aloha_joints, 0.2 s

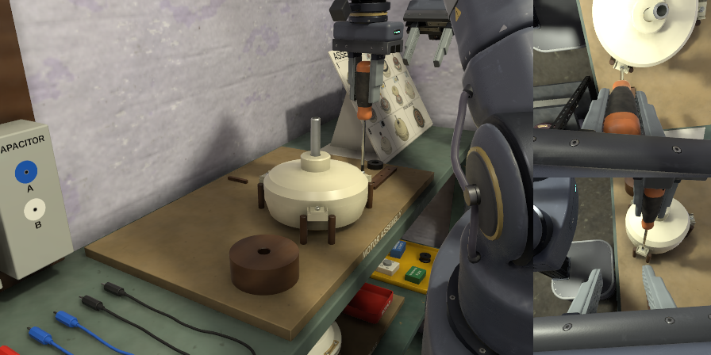R joints 72 9 37 97 15 89 -127, 330 -342 277, 1 70 -71, 100 0 1, 46. L joints -58 56 -9 65 -5 75 132, 386 -206 230, 0 0 -100, 98 -20 0, 29. Torso joints 542. Base. Camera 60 577 405, 53 -77 -37, -83 -56 -3
[-1.020, 0.978, -0.157, 1.134, -0.083, 1.310, 2.311, 0.26, 1.251, 0.160, 0.638, 1.697, 0.256, 1.561, -2.217, 0.42, 0.542, 0.000, 0.000, 0.000]

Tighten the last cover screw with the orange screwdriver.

[-1.000, 0.982, -0.124, 1.132, -0.109, 1.309, 2.177, 0.00, 1.251, 0.162, 0.638, 1.696, 0.255, 1.561, -2.216, 0.42, 0.542, 0.000, 0.000, 0.000]
